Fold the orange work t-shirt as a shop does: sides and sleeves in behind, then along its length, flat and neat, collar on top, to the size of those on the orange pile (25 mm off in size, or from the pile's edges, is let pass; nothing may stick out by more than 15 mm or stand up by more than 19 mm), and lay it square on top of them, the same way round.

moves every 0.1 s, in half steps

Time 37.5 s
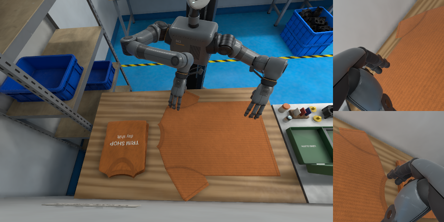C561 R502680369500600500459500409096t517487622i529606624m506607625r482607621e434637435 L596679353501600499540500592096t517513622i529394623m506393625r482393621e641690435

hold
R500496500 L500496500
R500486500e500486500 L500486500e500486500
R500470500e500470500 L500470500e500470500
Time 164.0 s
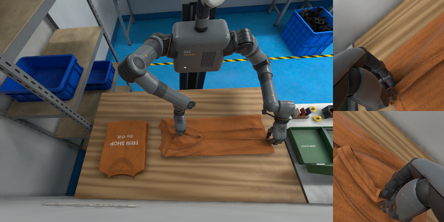C561 R505727340500600499499499400003t517539622i525558624m506560624r486558621e455607360 L636730325500600500501500600003t518461622i525442624m506441624r486441621e637689439

R506500519t500494501i500504500m500502500r500503500 L499500514t499506501i500497501m500498500r500497500
R509500522t500492500i501508500m500507500r499508500 L499500517t500508500i501492500m500493500r499493500
R512500522t500499500i500502500m500502500r500503500 L499500520t500502500i500497500m500498500r500497500
R513498523t500494500i501506500m500506500r499507500 L500498521t500505500i501494500m500494500r499494500
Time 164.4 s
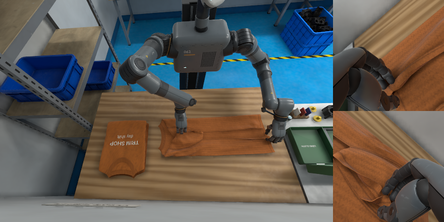C561 R507727344500600499499499400022t517528624i525566624m506566624r486566621e456608359 L636730329500600499501501600023t517473623i525434624m506434624r486434621e637688443

R513498526t500498500i500502500m500502500r500502500 L500498521t500502500i500498500m500498500r500498500
R510494523t500495500i500504500m500505500r500504500 L501494518t500504500i500496500m500496500r500496500
R509488522t500498500m500502500 L501488518i500498500
R510478520t500496500i500503500m500503500r500503500 L499478517t500503500i500497500m500497500r500497500
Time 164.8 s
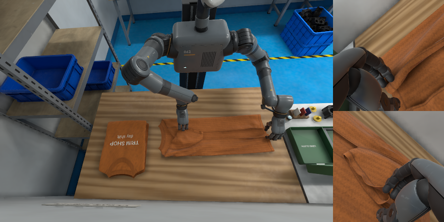C561 R509726350500600499499499400030t517524624i526570624m506570624r485570621e458609359 L636729333500600499502501600030t516476623i526430624m506430624r485430621e637687448

R509468516m500502500r500502500 L499468514t500503500m500498500r500498500
R509458513t500497500i500502500m500503500r500502500 L497458511i500498500m500498500r500498500
R511456509m500502500r500502500 L497456511
R507472505 L497472506
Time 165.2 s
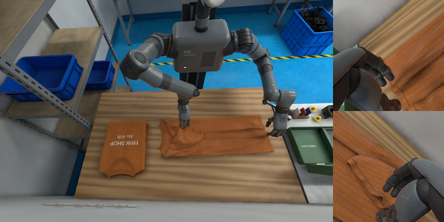C561 R512717353500600499499499400036t517521624i526573624m506573624r485573621e457602361 L636721336500600499502501600035t516479623i526427624m506427624r485427621e638684450

L500490500
hold
hold
hold
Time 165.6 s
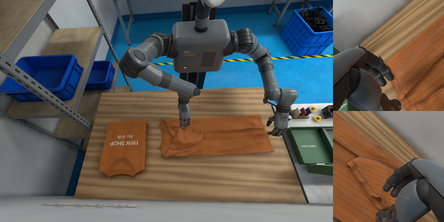C561 R512716353500600499499499400036t517520624i526573624m506573624r485573621e457601362 L636719336500600500502500600035t516479623i526427624m506427624r485427621e639684450

hold
R500498500
R500490500e503484500 L500490500e500488500
R500474500e503468500 L500474500e500472500
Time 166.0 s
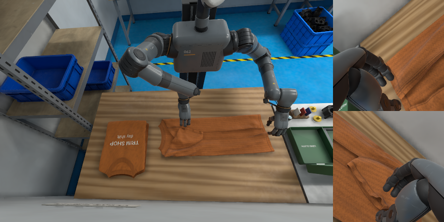C561 R512715353500600499499499400036t517520624i526573624m506573624r485573621e458600362 L636718336500600500502500600035t516479623i526427624m506427624r485427621e639683450

R499460501e499458501 L499458501e501462499
R499452501e496454504 L499452501e501460499
R500452500e496454504 L500454500e501460499
R500462500e500460500 L500462500e500460500
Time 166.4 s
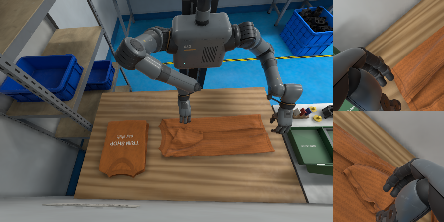C561 R512705353500600499499499400036t517520624i526573624m506573624r485573621e457590363 L636709336500600500502500600035t516479623i526427624m506427624r485427621e639675450

R500478500e505472493 L500476500e497466500
Re505490493 Le497482500
R500500500 L500500500
hold
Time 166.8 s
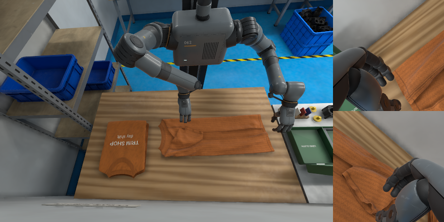C561 R512703353500600499499499400036t517520624i526573624m506573624r485573621e458587362 L636706336500600500502500600035t516479623i526427624m506427624r485427621e639670450

hold
hold
hold
L499500499 B500500501
R501500499501498499500 L497500497 B500500502
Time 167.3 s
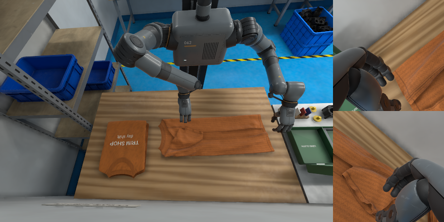C561 R512703353500600499499499400036t517520624i526573624m506573624r485573621e458587362 L636706336500600500502500600035t516479623i526427624m506427624r485427621e639670450

R503500500 B500500504
R503500500 L497498497500502500500 B500500505
R504500499 L496498496 B500500507
R504498499500498500500 L493500495500502500500 B500500508
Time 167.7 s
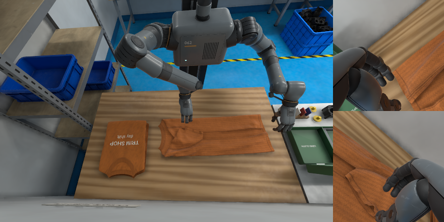C561 R514703352501600500501500400036t517520624i526573624m506573624r485573621e459587361 L636705337500600500501500600035t516479623i526427624m506427624r485427621e639670450

R503498500 L492500494 B500500509
R503500500 L489500491500502500500 B500500509
R503500500 L486500488500504500500 B500500510
R503500500 L485500484500504500500 B500500511
